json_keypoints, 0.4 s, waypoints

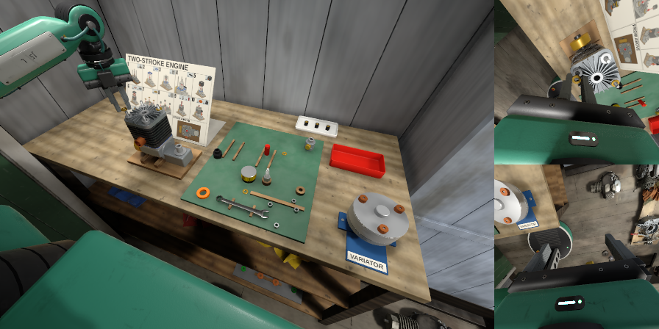R 397 -422 254, 0 0 -100, 0 -100 0, 110. L 489 578 235, 0 0 -100, 77 -63 0, 18. Base. Head 22 46. Camera 127 30 548, 64 26 -73, 37 -93 0
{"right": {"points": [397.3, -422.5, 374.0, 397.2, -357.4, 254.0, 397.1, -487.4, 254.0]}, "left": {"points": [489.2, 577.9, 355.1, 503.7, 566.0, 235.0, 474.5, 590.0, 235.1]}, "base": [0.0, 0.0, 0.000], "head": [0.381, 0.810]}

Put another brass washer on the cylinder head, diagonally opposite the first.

{"right": {"points": [397.1, -422.4, 374.0, 397.1, -357.3, 254.1, 397.0, -487.3, 254.0]}, "left": {"points": [491.5, 578.5, 344.8, 503.8, 568.6, 224.8, 479.1, 588.8, 224.9]}, "head": [0.379, 0.810]}
